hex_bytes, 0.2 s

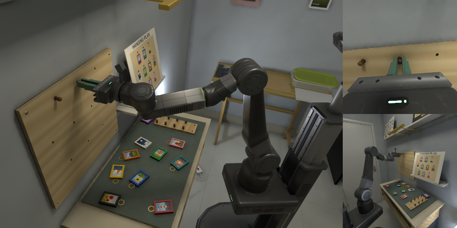R -277 428 741, -95 0 31, 31 0 95, 11. Base. Camera 953, 3 59 81, 100 -6 0

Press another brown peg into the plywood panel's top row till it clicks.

8017FD86780C7F37FEFF8800800800
